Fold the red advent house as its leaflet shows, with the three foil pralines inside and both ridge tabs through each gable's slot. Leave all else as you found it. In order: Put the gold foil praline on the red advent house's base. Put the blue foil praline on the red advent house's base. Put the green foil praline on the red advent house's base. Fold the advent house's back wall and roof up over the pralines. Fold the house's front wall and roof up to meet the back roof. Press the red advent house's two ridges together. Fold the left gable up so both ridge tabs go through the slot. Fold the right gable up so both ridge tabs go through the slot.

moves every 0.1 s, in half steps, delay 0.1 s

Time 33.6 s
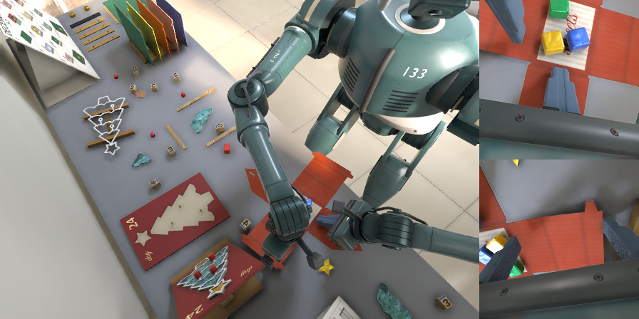C560 R518704305502600502438503422110e497653376 L542708323451578538562500578000e642666287

R509492507479500482500
R509492509476498480500
R509490511474498480500
R509486513474498480500
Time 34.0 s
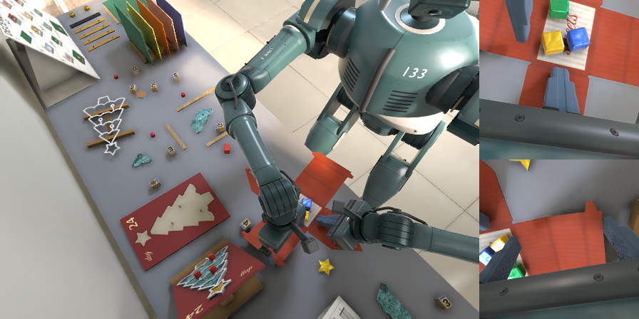C560 R519702306514598486438498421110e488657384 L542708323451578538562500578000e642666287

R513482517474498478500
R512476519476498476500
R512472519484498477500
R513470517494498479500
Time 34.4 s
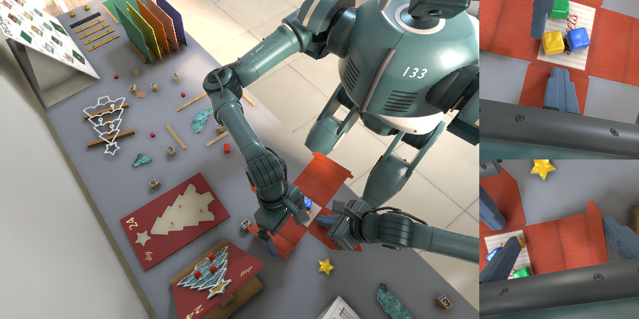C560 R522697310530590467438492422109e479663397 L542708323451578538562500578000e642666287

R515468517500498478500
R514466519506500476500
R514464525514500477500
R516462527520500478500
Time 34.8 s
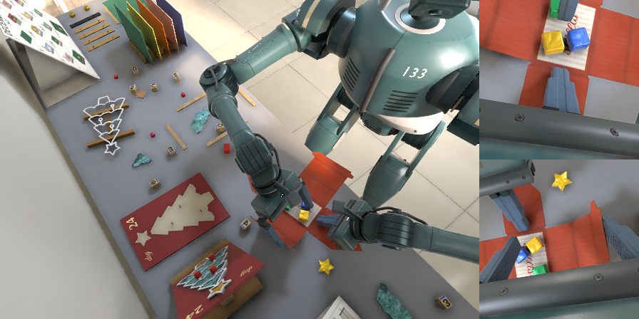C560 R525689315546582467438503422109e477664401 L542708323451578538562500578000e642666287

R519462532522500478500
R521466534522500480500
R521472536519500484500
R523480538515500487500
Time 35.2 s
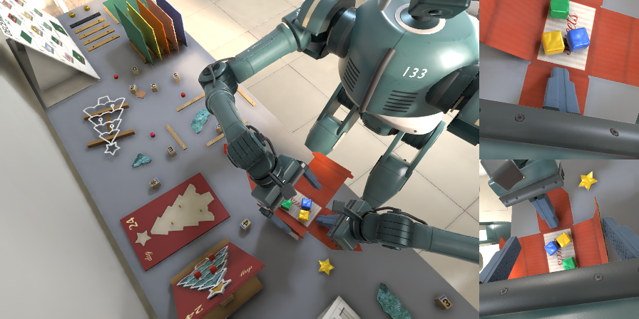C560 R529681321558579478440523424109e477663401 L542708323451578538562500578000e642666287

R527486540511500491500
R527492540509500493500
R527498538
R529502539502498498500
